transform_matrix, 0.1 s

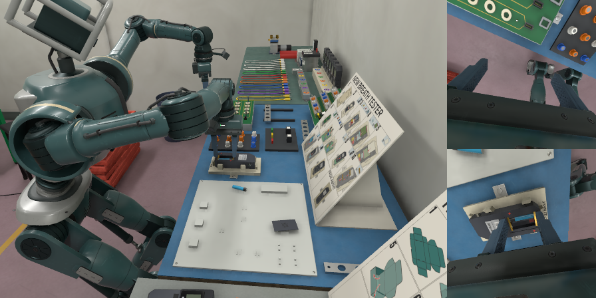R 436 11 56, 0 0 -100, -98 18 0, 49. L 387 343 145, 0 0 -100, 0 -100 0, 110. Base. Camera 404 -881 567, 3 87 -49, 100 -6 -5
right matrix: -0.182 -0.983 0.000 0.436 -0.983 0.182 0.000 0.011 0.000 0.000 -1.000 0.056; gripper: 0.049
left matrix: 1.000 0.001 0.001 0.387 0.001 -1.000 0.000 0.343 0.001 0.000 -1.000 0.145; gripper: 0.110
base: 0.000 0.000 0.000

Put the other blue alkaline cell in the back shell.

right matrix: -0.183 -0.983 0.000 0.436 -0.983 0.183 -0.001 0.010 0.001 -0.001 -1.000 0.058
